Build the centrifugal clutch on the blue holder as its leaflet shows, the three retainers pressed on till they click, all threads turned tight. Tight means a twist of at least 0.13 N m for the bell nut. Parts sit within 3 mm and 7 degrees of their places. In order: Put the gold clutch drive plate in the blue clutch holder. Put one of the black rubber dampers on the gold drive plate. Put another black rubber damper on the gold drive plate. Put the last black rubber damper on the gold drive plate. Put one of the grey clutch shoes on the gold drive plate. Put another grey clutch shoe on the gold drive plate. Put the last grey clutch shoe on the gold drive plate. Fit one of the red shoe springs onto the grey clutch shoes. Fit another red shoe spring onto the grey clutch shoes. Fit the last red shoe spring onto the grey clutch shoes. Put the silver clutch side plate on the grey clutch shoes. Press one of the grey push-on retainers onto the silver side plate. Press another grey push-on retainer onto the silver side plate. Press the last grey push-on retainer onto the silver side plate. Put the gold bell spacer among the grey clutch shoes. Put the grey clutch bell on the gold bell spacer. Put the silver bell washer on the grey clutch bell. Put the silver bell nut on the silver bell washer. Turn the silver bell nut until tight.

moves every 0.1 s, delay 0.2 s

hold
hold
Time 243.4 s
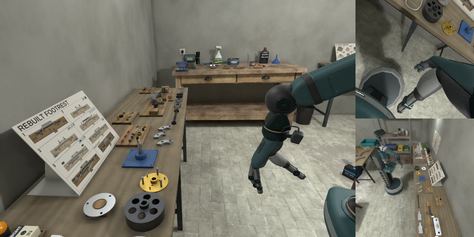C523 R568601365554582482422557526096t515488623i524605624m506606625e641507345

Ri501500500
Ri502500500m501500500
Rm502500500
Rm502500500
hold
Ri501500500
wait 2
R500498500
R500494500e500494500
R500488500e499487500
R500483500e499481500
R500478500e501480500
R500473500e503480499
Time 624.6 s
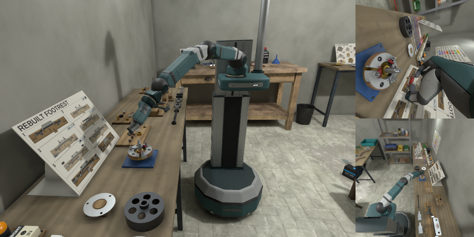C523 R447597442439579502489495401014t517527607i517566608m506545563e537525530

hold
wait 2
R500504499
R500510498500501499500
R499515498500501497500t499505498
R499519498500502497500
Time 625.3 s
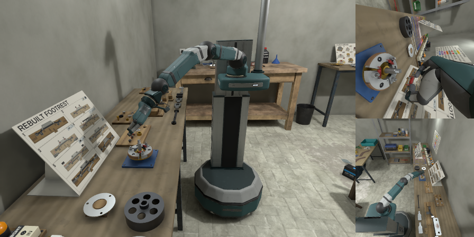C523 R447598442439579502489494401014t517527607i517566608m506545563e537527530

R499520498
R500520498500500499500
R500517499
R500513500
R500509500
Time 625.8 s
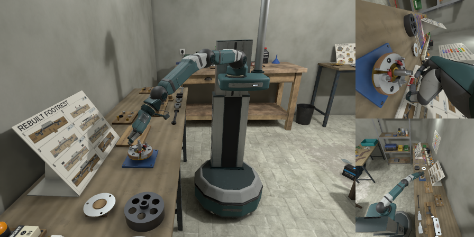C523 R447608441442581504487495401013t516527607i517566608m506545563e536537529

R500507500
hold
R500501500
hold
hold
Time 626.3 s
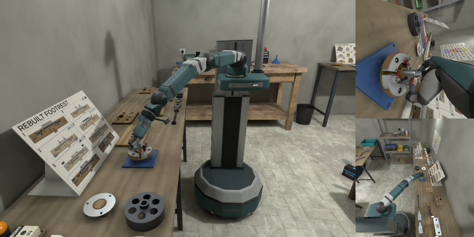C523 R447612441442581503487495401013t516527607i517566608m506545563e536539528

hold
hold
hold
R500500501499501499500
R500501501
R500501501499502498500
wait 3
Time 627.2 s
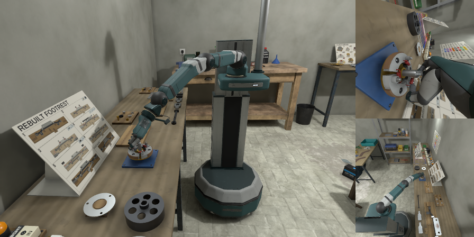C523 R447612441444583504485494401013t516527607i517566608m506545563e535539529

hold
hold
hold
hold
hold
R500501500
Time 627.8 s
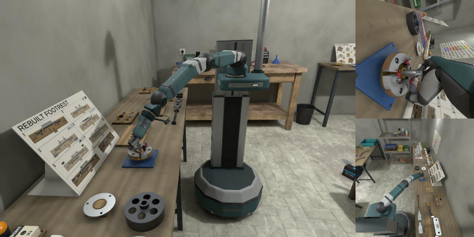C523 R447612441444583504485494401013t516527607i517566608m506545563e535539529

R501501500
hold
hold
R500500500
hold
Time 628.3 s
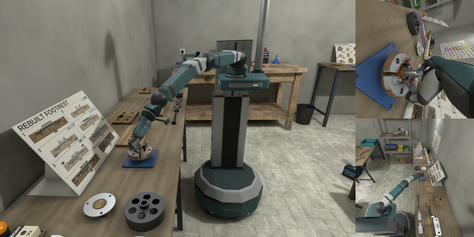C523 R447613441444583503485494401013t516527607i517566608m506545563e536539528

hold
R500501500
hold
Rt502505497i501494498
hold
R500500500
hold
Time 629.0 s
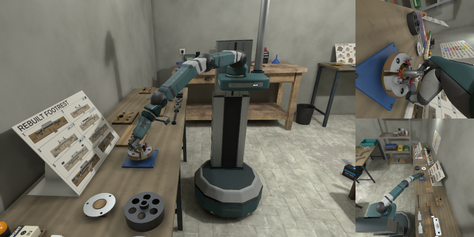C523 R447613441444583504485494401013t516527607i517566608m506545563e535540528

hold
hold
R500501500
hold
Rt500504498
hold
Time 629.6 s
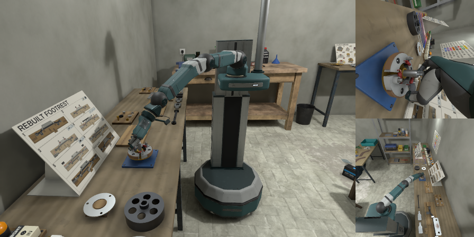C523 R447613441444583504485494401013t518527606i517567609m506545563e535540528

hold
hold
hold
R501501499
hold
R501501500
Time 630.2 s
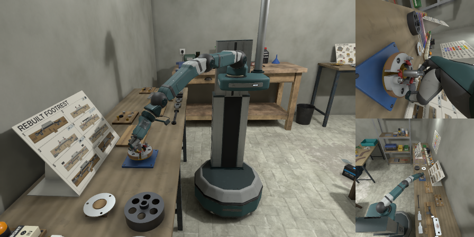C523 R447613441444583504485494401013t517527606i517567609m506545563e535540528

hold
hold
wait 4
R500501500
hold
hold
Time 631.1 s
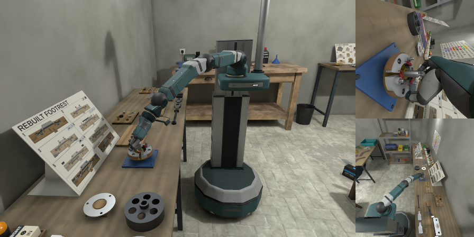C523 R447614441444583503485494401013t517527606i517567609m506545563e536540528

hold
Rt500502499i501496498
Rt499500500i500499500
Rt500498500i500502500
Rt499495501i499504500
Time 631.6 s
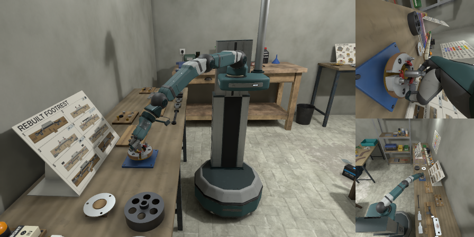C523 R447614441444583503485494401013t517527606i517567609m506545563e536540528

Rt500496500i499505500m500500501
Rt500498500i500503499m500499505
Ri500501499m500500506
Rm500500506
Rm500500506
